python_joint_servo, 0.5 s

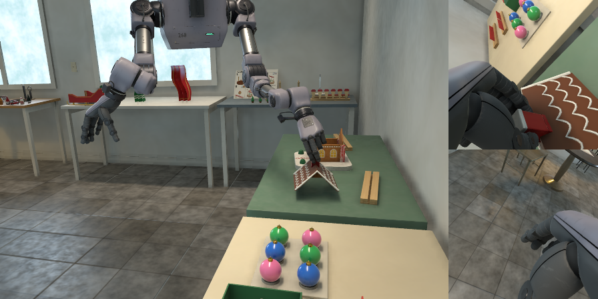R joints 40 5 57 -28 -106 119, 571 -423 1040, 17 -1 -99, -57 -82 -9, 96, tips 15 -12 123, 26 105 124, 5 106 125, -16 106 122, -40 102 103. L joints 33 -3 51 -5 -43 -27, 675 259 926, 14 31 -94, -92 40 -1, 20, tips 15 -28 124, 22 -63 126, 5 -64 125, -11 -40 59, -27 -38 54. Torso joints 703. Base. Camera 1767 -334 1299, -93 24 -26, 26 96 -5
right.servo_j([0.694, 0.093, 0.987, -0.490, -1.849, 2.074])
right.gripper.move(0.096)
right.move_thumb(0.015, -0.012, 0.123)
right.move_index(0.026, 0.105, 0.124)
right.move_middle(0.005, 0.106, 0.125)
right.move_ring(-0.016, 0.106, 0.122)
right.move_little(-0.040, 0.102, 0.103)
left.servo_j([0.570, -0.058, 0.898, -0.095, -0.742, -0.463])
left.gripper.move(0.020)
left.move_thumb(0.015, -0.028, 0.124)
left.move_index(0.022, -0.063, 0.126)
left.move_middle(0.005, -0.064, 0.125)
left.move_ring(-0.011, -0.040, 0.059)
left.move_little(-0.027, -0.038, 0.054)
torso.move(0.703)
base.move(0.000, 0.000, 0.000)

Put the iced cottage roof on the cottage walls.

left.servo_j([0.567, -0.058, 0.912, -0.095, -0.755, -0.465])
left.gripper.move(0.006)
left.move_thumb(0.018, -0.056, 0.114)
left.move_index(0.021, -0.048, 0.120)
left.move_middle(0.005, -0.050, 0.120)
left.move_ring(-0.012, -0.042, 0.056)
left.move_little(-0.027, -0.040, 0.051)
